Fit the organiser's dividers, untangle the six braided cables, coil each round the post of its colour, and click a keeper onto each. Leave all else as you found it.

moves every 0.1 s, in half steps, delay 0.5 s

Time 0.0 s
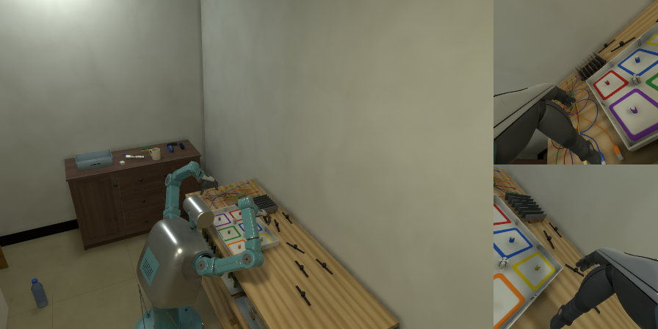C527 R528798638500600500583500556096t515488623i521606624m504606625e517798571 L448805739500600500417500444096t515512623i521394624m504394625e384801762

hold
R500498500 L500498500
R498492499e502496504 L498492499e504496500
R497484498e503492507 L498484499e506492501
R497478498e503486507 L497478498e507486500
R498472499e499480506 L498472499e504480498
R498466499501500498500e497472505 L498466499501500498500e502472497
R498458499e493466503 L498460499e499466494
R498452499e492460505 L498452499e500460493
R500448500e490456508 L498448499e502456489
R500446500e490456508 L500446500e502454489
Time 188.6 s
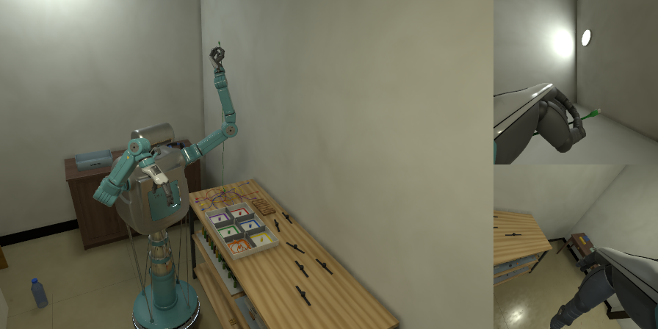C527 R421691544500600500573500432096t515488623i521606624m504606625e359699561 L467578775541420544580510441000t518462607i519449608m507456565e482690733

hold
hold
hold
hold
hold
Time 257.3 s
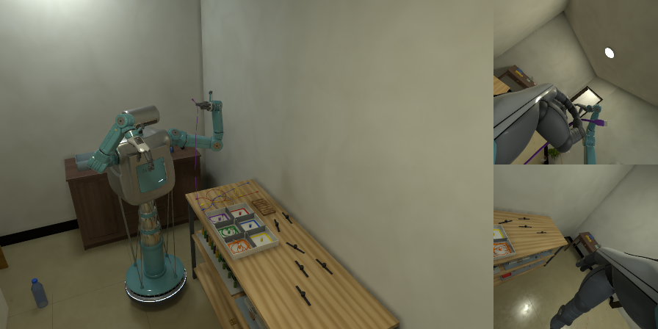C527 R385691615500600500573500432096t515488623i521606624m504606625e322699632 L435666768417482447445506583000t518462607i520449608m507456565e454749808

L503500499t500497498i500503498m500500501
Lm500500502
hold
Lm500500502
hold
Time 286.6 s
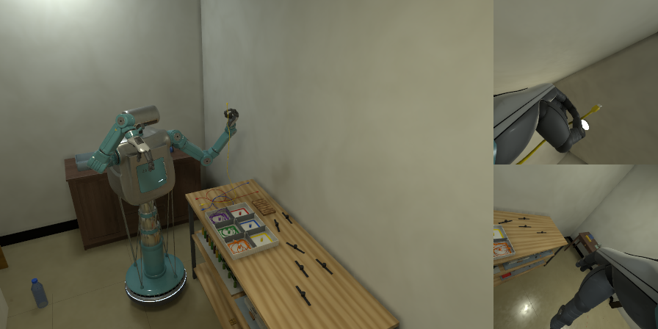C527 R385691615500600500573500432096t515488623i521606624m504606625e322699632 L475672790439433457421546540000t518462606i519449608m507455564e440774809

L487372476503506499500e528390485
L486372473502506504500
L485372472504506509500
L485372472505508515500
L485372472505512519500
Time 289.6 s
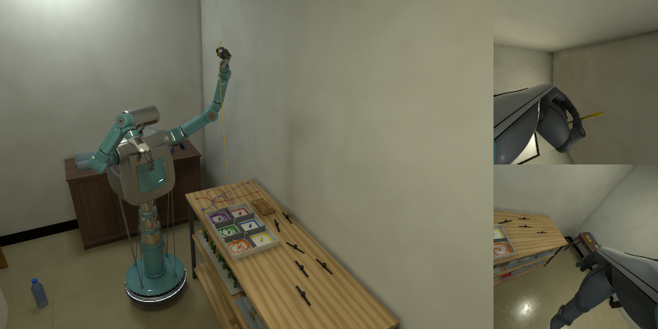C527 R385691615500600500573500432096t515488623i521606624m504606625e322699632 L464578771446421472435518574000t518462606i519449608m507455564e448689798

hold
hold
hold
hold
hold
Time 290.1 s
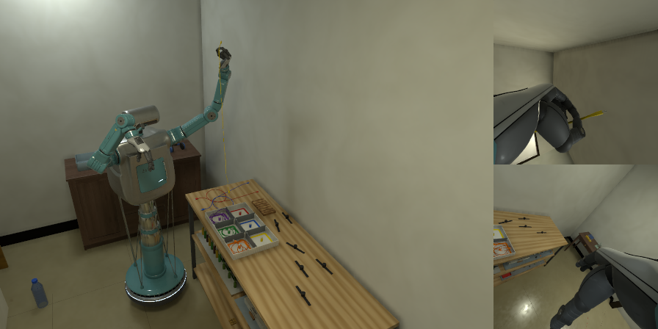C527 R385691615500600500573500432096t515488623i521606624m504606625e322699632 L464578771446421472435518574000t518462606i519449608m507455564e448689798

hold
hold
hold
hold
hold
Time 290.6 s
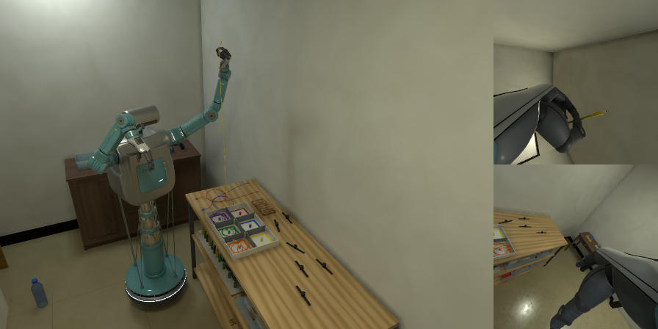C527 R385691615500600500573500432096t515488623i521606624m504606625e322699632 L464578771446421472435518574000t518462606i519449608m507455564e448689798

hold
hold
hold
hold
B505498500
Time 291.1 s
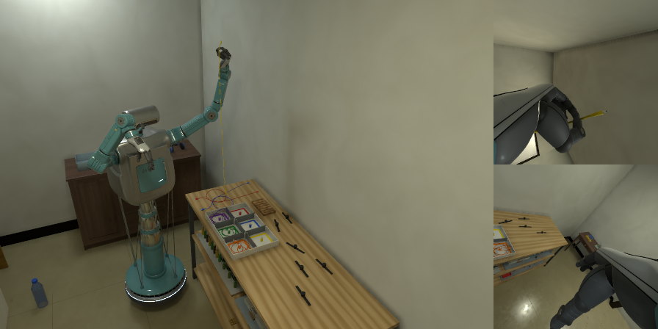C527 R385691615500600500573500432096t515488623i521606624m504606625e322699632 L464578771446421472435518574000t518462606i519449608m507455564e448689798

B514495500
B524491500
B533488500
B541484500
B548482500
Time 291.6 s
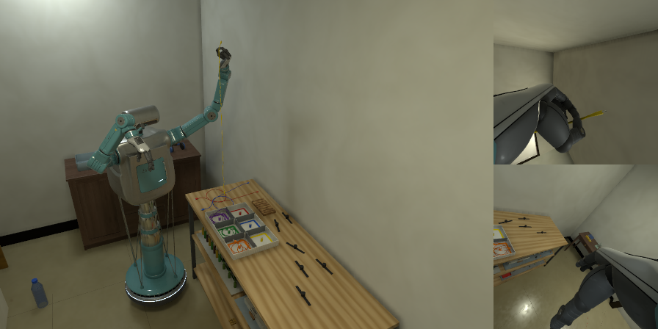C527 R385691615500600500573500432096t515488623i521606624m504606625e322699632 L464578771446421472435518574000t518462606i519449608m507455564e448689798

B554480499
B559478499
B562477500
B563476500
B563476500
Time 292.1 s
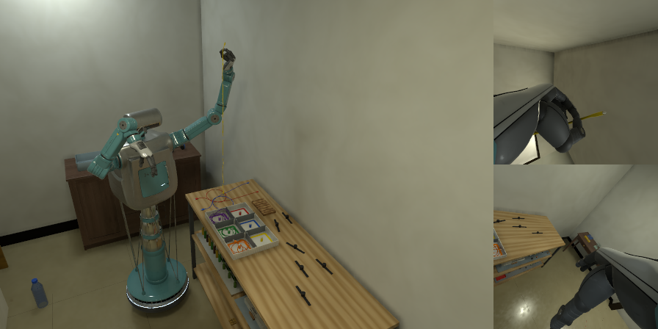C527 R394691597500600500573500432096t515488623i521606624m504606625e332699613 L473578753446421472435518574000t518462606i519449608m507455564e457689779

B561477500
B558478500
B554480499
B548482499
B540485500
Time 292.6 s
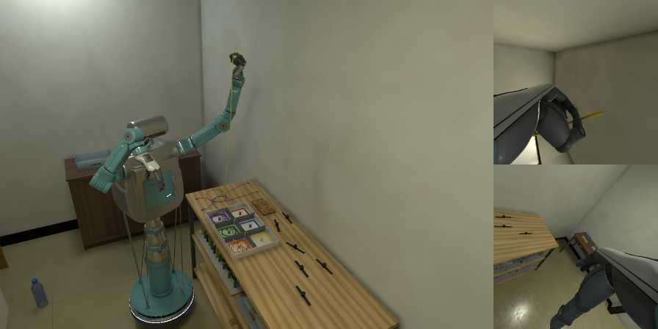C527 R408691568500600500573500432096t515488623i521606624m504606625e344699588 L488578723446421472435518574000t518462606i519449608m507455564e470689753

B532488500
B523492500
B514495500
hold
hold
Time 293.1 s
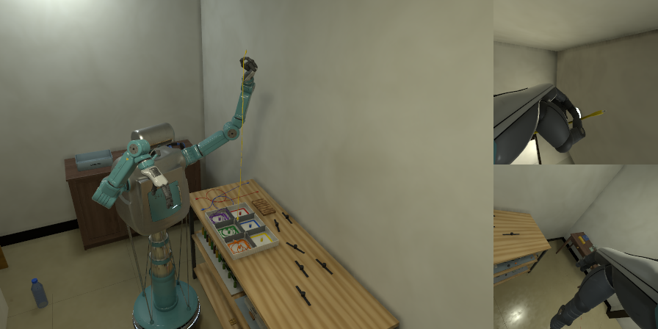C527 R422692539500600500573500431096t515488623i521606624m504606625e358699558 L502578694446421472435518574000t518462606i519449608m507455564e485689724

hold
hold
hold
hold
hold
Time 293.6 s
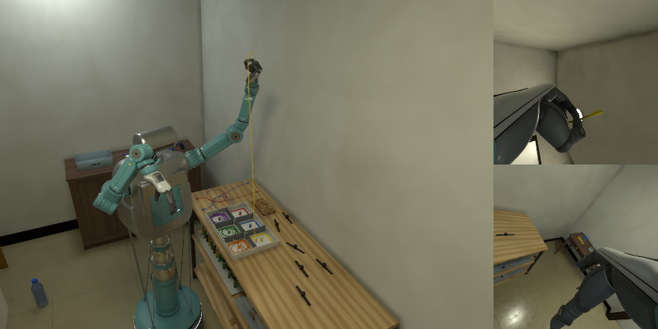C527 R427692531500600500573500431096t515488623i521606624m504606625e364699548 L506578686446421472435518574000t518462606i519449608m507455564e490689713

hold
hold
hold
hold
hold
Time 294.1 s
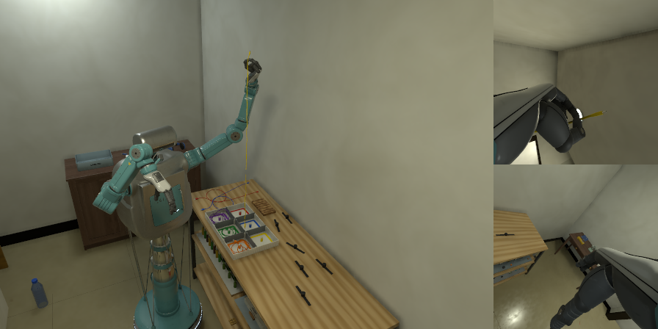C527 R426692531500600500573500431096t515488623i521606624m504606625e363699548 L506578686446421472435518574000t518462606i519449608m507455564e490689713

L503500499503496499500
L509500496507488500500
L515500491512480500500
L522500488517472499500
L524500487521462501500
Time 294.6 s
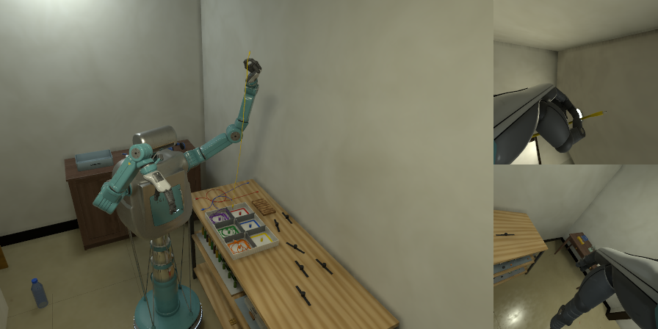C527 R426691531500600500573500431096t515488623i521606624m504606625e364699548 L506578687446421472435518574000t518462606i519449608m507455564e490689713

L524500487524456503500
L524500487526452504500
L524500487525450506500
L526500485524448507500
L527500483521446508500
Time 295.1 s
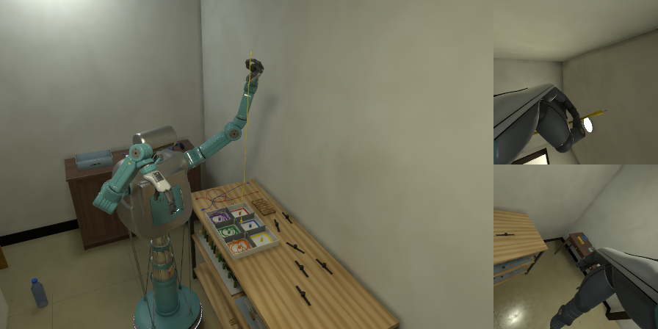C527 R426691531500600500573500431096t515488623i521606624m504606625e363699548 L510578684452425456424512564000t518462606i519449608m507455564e488686715

L524500484516448505500
L524500484512452503500
L525500482511454502500
L525500482509456501500e490488496
L525502482507458497500e493492496
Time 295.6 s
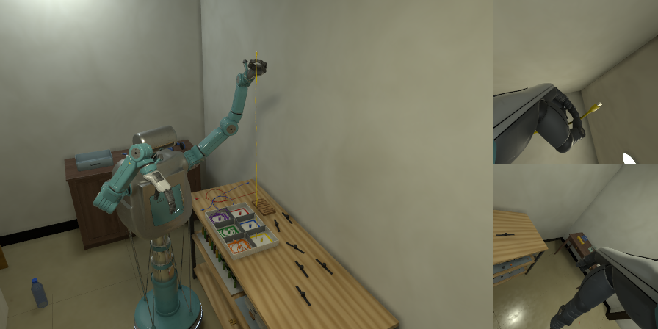C527 R426691531500600500573500431096t515488623i521606624m504606625e363699548 L518578679482436425403497525000t518462606i519449608m507455564e482680719

L526502485506460494500
L527502483506460494500
L528500482506462494500
L526500481507464493500
L524500484507466493500
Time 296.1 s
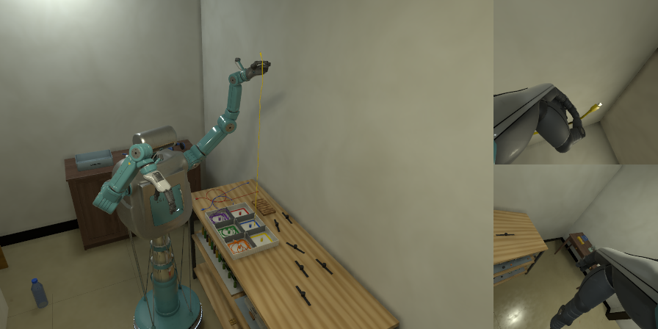C527 R426691531500600500573500431096t515488623i521606624m504606625e363699548 L526579675520444419402495479000t518462606i519449608m507455564e479676718

L516500489507466493500
L511500493507468493500
L505500496
L503502499501494498500
hold
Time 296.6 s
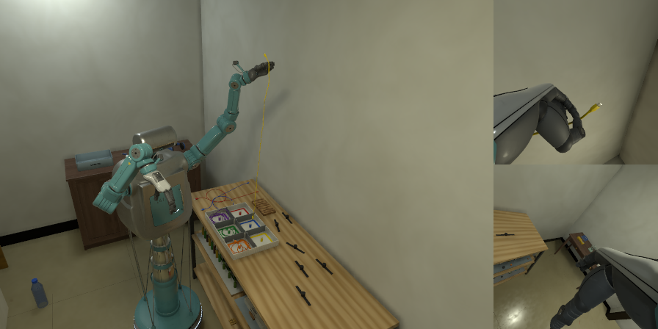C527 R426691531500600500573500431096t515488623i521606624m504606625e364699548 L533579671541447426413503451000t518462606i519449608m507455564e478675714

hold
hold
hold
hold
hold
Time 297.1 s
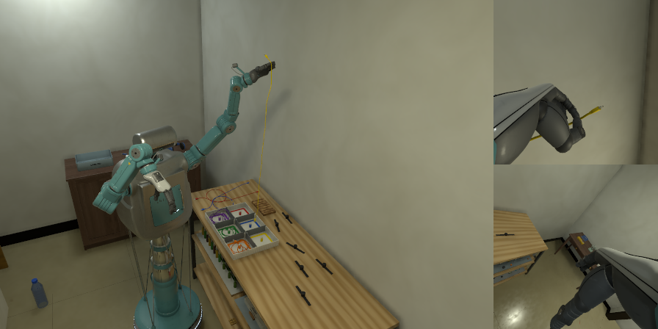C527 R426691531500600500573500431096t515488623i521606624m504606625e364699548 L536579670551448432423508436000t518462606i519449608m507455564e478674711

hold
hold
hold
hold
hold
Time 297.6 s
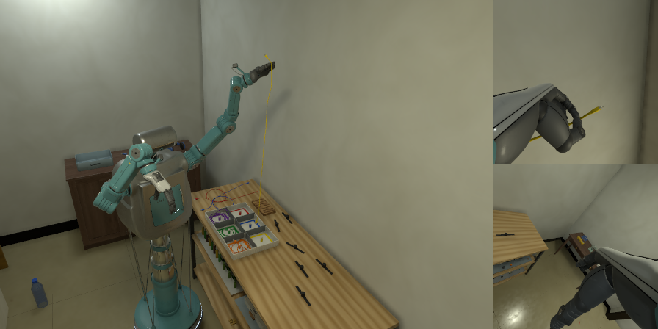C527 R426691531500600500573500431096t515488623i521606624m504606625e364699548 L536580670551448432423508436000t518462606i519449608m507455564e478674711

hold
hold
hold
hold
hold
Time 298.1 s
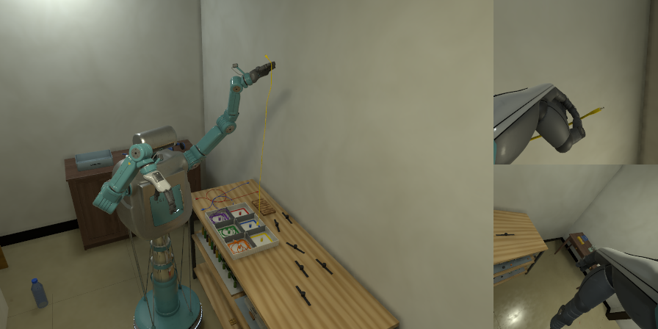C527 R426691531500600500573500431096t515488623i521606624m504606625e364699548 L536580670551448432423508437000t518462606i519449608m507455564e478674711

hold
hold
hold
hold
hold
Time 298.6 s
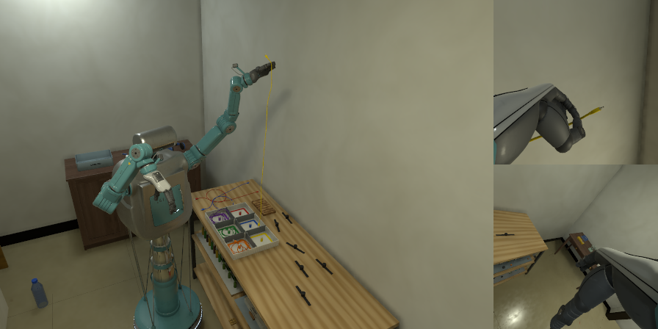C527 R426691531500600500573500431096t515488623i521606624m504606625e364699548 L536580670551448432423508437000t518462606i519449608m507455564e478674711

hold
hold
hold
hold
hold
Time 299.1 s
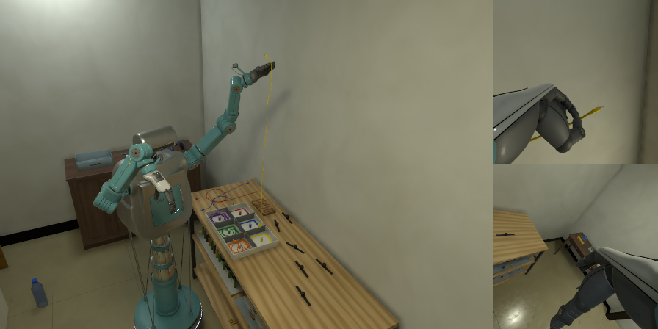C527 R426691531500600500573500431096t515488623i521606624m504606625e364699548 L536580670551448432423508437000t518462606i519449608m507455564e478674711

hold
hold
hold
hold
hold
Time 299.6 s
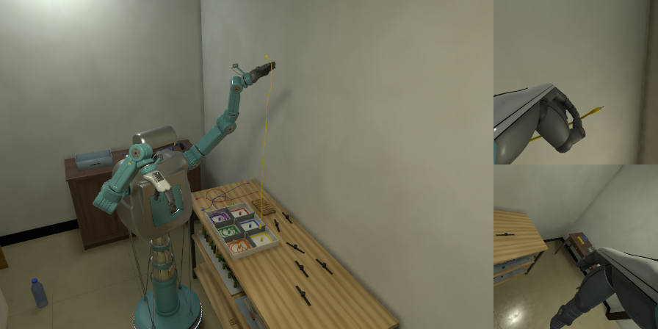C527 R426691531500600500573500431096t515488623i521606624m504606625e364699548 L536580670551448432423508437000t518462606i519449608m507455564e478674711

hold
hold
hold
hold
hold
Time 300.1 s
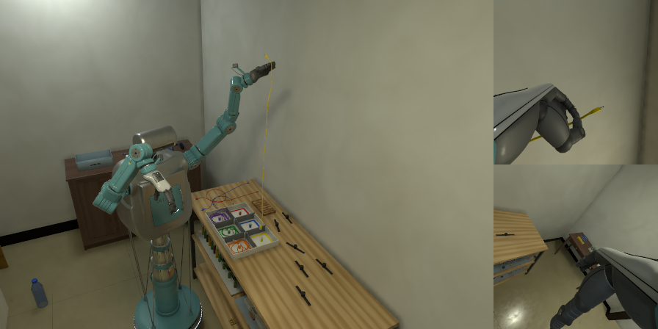C527 R426691531500600500573500431096t515488623i521606624m504606625e364699548 L536580670551448432423508437000t518462606i519449608m507455564e478674711

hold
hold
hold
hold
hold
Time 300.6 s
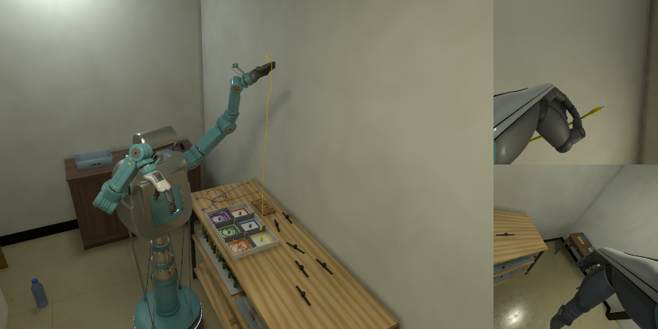C527 R426691531500600500573500431096t515488623i521606624m504606625e364699548 L536580670551448432423508437000t518462606i519449608m507455564e478674711

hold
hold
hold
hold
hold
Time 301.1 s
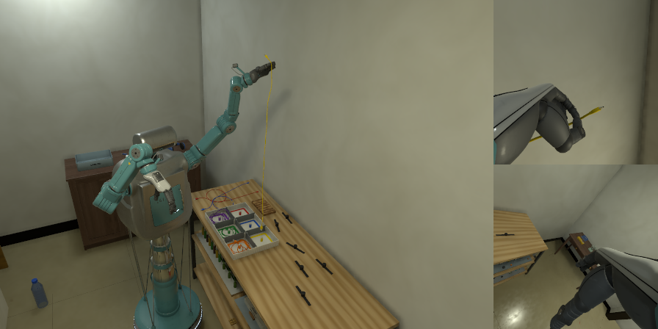C527 R426691531500600500573500431096t515488623i521606624m504606625e364699548 L536580670551448432423508437000t518462606i519449608m507455564e478674711

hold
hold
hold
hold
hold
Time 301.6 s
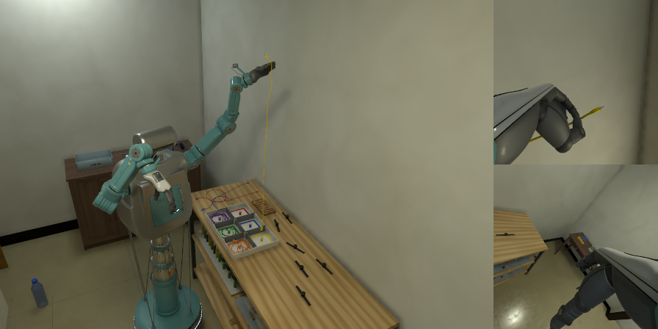C527 R426691531500600500573500431096t515488623i521606624m504606625e364699548 L536580670551448432423508437000t518462606i519449608m507455564e478674711

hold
L499500494e491500485
L495500490e491500485
L492500483
L491498480
L491502480
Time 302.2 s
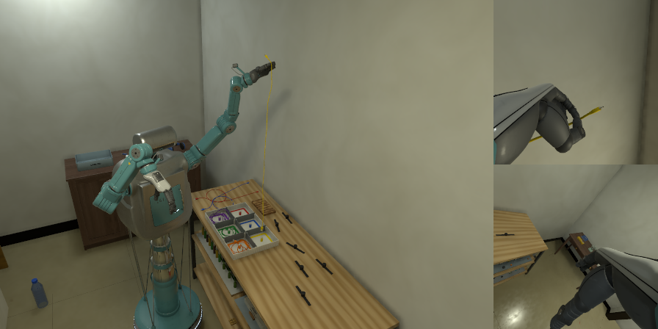C527 R426691531500600500573500431096t515488623i521606624m504606625e364699548 L536580670551448432423508437000t518462606i519449608m507455564e478674711

L492502479
L492500479
L492500479
L491502480
L492502479
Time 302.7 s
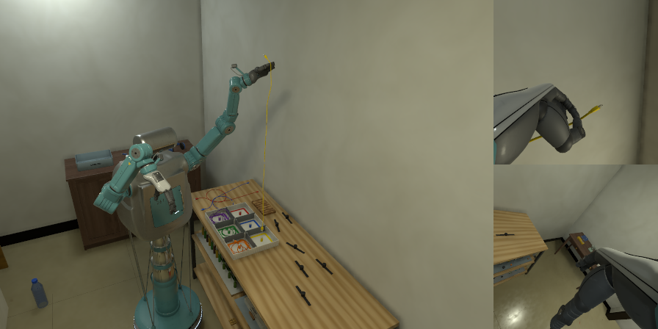C527 R426691531500600500573500431096t515488623i521606624m504606625e364700548 L535580667551447432423508436000t518462606i519449608m507455564e477674707

L492500479
L490500478
L489502479
L491502480
L493500481
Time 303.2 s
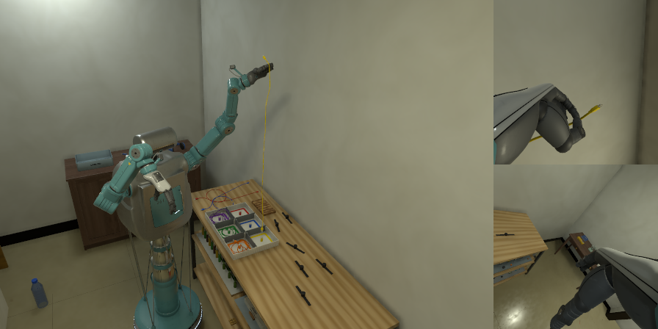C527 R426691531500600500573500431096t515488623i521606624m504606625e364700548 L533580661551448432423508436000t518462606i519449608m507455564e477674705

L492500479
L492502479
L492502479
L493500481
L494500487
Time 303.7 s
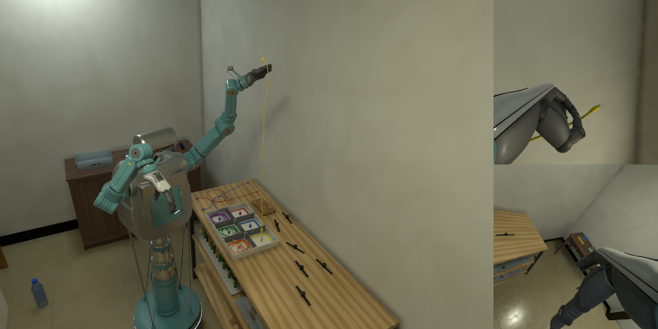C527 R426691531500600500573500431096t515488623i521606624m504606625e364700548 L530580656551447432423508437000t518462606i519449608m507455564e476673702

L497500493
hold
hold
hold
hold
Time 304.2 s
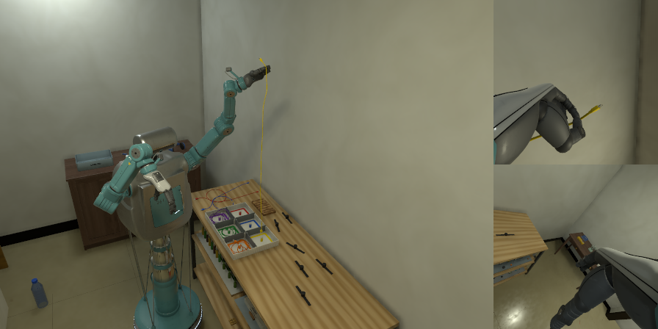C527 R426691531500600500573500431096t515488623i521606624m504606625e364700548 L528580651551448432423508437000t518462606i519449608m507455564e475672699

hold
L500510500
L500522500e514512523
L502536501
L499540502
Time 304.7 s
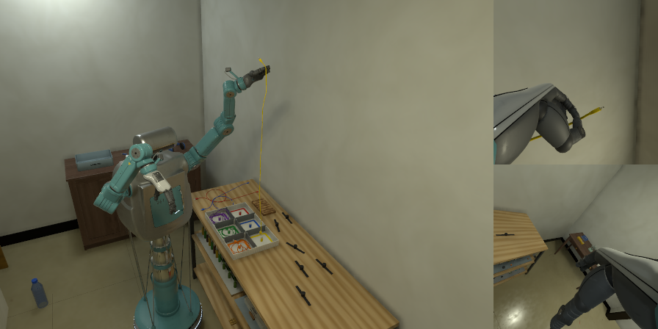C527 R426691531500600500573500431096t515488623i521606624m504606625e364700548 L528580650551448432423508437000t518462606i519449608m507455564e475672698

L498538503498500503500
L496528507495500509500
L489520514490500513500
L485518524487502518500
L485518533482504522500
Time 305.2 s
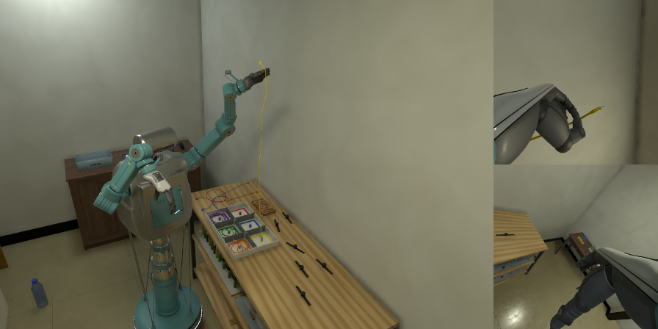C527 R426691531500600500573500431096t515488623i521606624m504606625e364700548 L528584650551447432423508436000t518462606i519449608m507455564e478675702

L487520537481506523500
L490518536480508525500
L491518534480510525500
L490516536479514522500
L490514536480518518500
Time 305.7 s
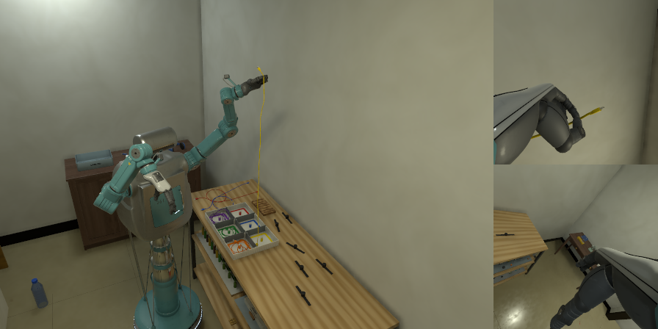C527 R426691531500600500573500431096t515488623i521606624m504606625e364700548 L526592653555447435423497437000t518462606i519449608m507455564e481678706

L490512539483522513500
L489512540486524508500
L489512545487526502500
L492512547490528496500
L496514549493528493500
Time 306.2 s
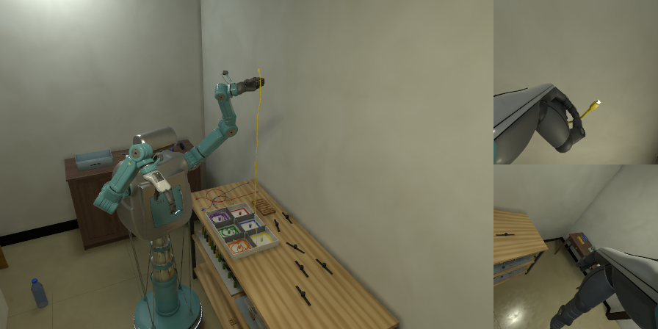C527 R426691531500600500573500431096t515488623i521606624m504606625e364700548 L523597663561448440421470446000t518462606i519449608m507455564e481678710

L497518547492526490500
L497522547493522489500
L501526545496516488500
L506532544499510490500
L512538542502502492500
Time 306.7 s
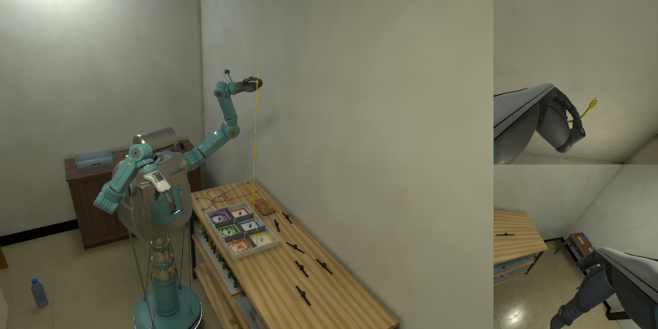C527 R426691531500600500573500431096t515488623i521606624m504606625e364700548 L520600674550443435414460469000t518462606i519449608m507455564e484685719

L523544542506492494500
L538550542507484497500
L554556538510476499500
L569560533513470501500
L584562524516466505500
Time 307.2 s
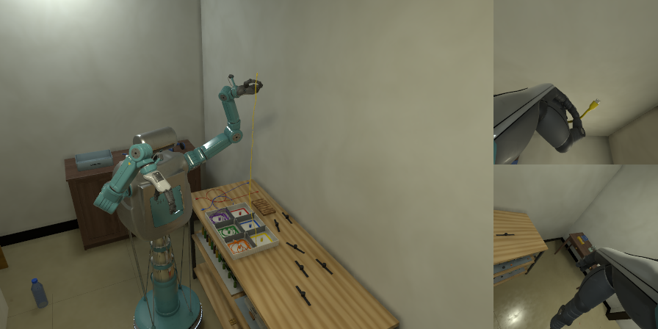C527 R426691531500600500573500431096t515488623i521606624m504606625e364700548 L519606685533436431406467486000t518462606i519449608m507455564e488698732

L596564512517464506500
L609562499517466503500
L617562485518470502500e506510494
L624558466517476499500e513502480
L626552448519482495500e521500461
